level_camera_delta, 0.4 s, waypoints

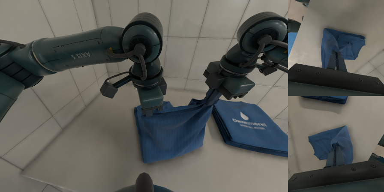R 225 224 279, -1 98 21, 20 20 -96, 4. L 14 228 233, 7 98 21, -20 -19 96, 5. Base. Head 0 36. Camera 1302, 0 59 81, 100 0 0

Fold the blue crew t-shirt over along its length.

R492508538492500498501 L492506537492500498501 B500500500 E501500
